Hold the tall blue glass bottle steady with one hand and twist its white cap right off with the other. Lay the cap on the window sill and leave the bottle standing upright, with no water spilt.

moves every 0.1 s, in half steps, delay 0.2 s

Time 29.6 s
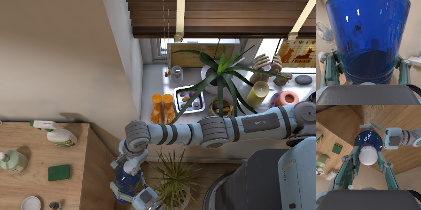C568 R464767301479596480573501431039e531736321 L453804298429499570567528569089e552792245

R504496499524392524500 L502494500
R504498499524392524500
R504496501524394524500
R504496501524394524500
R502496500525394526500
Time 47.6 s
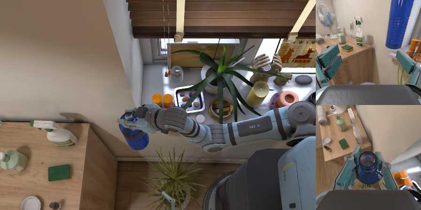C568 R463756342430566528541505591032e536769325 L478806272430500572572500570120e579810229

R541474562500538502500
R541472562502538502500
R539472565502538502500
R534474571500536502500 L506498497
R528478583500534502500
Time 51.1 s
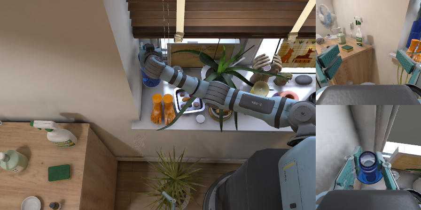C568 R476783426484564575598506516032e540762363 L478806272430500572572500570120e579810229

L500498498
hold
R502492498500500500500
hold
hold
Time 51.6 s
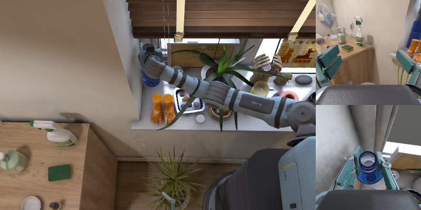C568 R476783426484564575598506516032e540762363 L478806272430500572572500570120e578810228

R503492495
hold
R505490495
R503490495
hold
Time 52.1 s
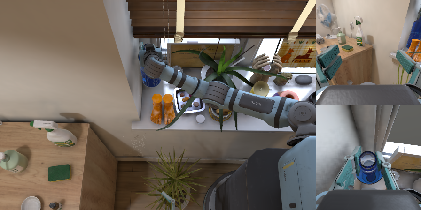C568 R476783426484564575599506516032e540762363 L478806272430500572572500570120e578810228

L504498497
hold
R503490495500500500520
R504496497
R505502495500500500500
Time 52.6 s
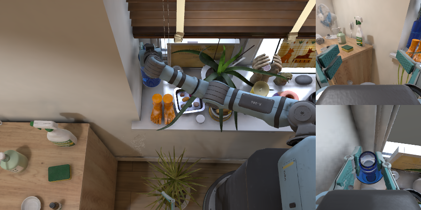C568 R476783426484565575599505516033e540762363 L478806272430500572572500570120e578810228

R502504498
hold
R500504498
R503504493
R505496481500500498500
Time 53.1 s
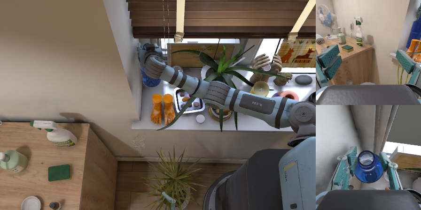C568 R477783426484565575599506516052e540762363 L478806272430500572572500570120e578810228

R507484466
R510474450
R510468438500502500506
R512466427
R513468417502500498514
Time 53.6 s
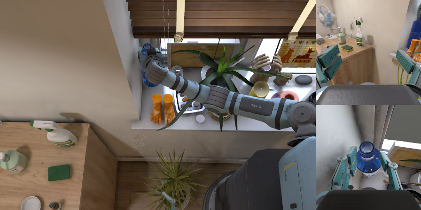C568 R478779417484565575598505517053e541766360 L478806272430500572572500570120e578810228

R514476413504498497500
R515482408505496495518
R517488406505496495500
R517490406505496495518
R516492412505496495500
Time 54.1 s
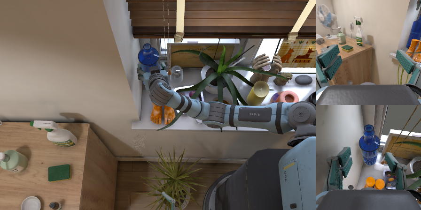C568 R482772395482562576598504520084e539772348 L478806272430500572572500570120e578810228

R515494419505496495509
R512494437506496497500
R509496456
R504498477502500498500
hold
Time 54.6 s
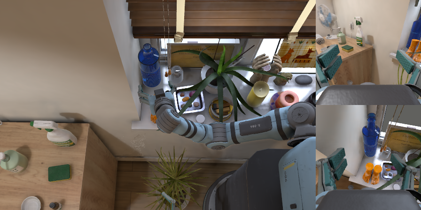C568 R486770374479559578597501525100e540778330 L478806272430500572572500570120e578810228

hold
hold
hold
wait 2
R496502499
hold
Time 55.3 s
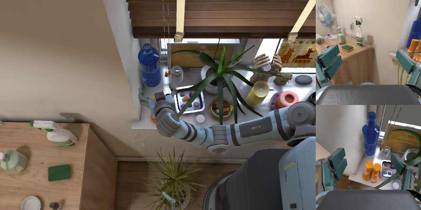C568 R486770372480559578597500525100e541778327 L478806272430500572572500570120e578810228

hold
hold
hold
hold
hold
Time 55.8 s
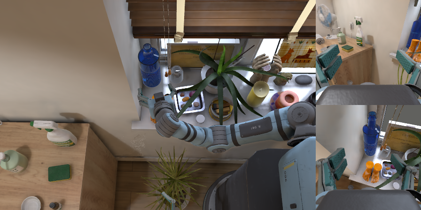C568 R485770372480559578597500525100e540777327 L478806272430500572572500570120e578810228

hold
hold
hold
hold
hold
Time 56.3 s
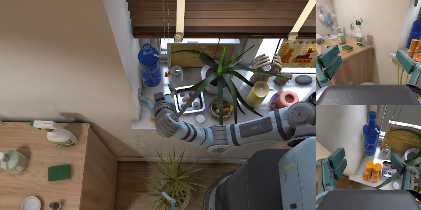C568 R485770372480559578597500525100e540777327 L478806272430500572572500570120e578810228

done
